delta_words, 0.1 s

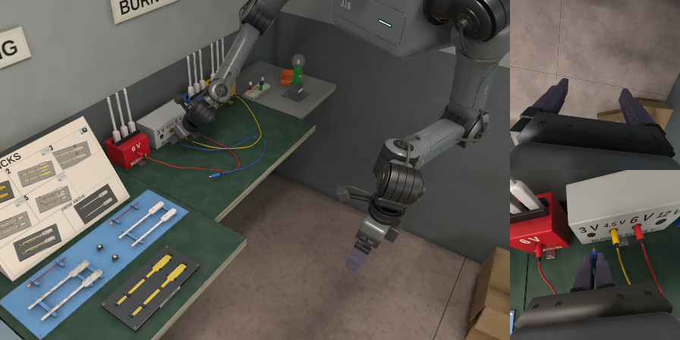R -263 861 1217, -55 74 38, 57 0 82, 11. L 249 731 621, -14 99 7, 56 2 83, 94. Base. Camera 1719, 1 63 77, 100 -2 0

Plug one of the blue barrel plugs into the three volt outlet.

R left 6 down 2 away 4 tipaway 0 close 10 B500500500
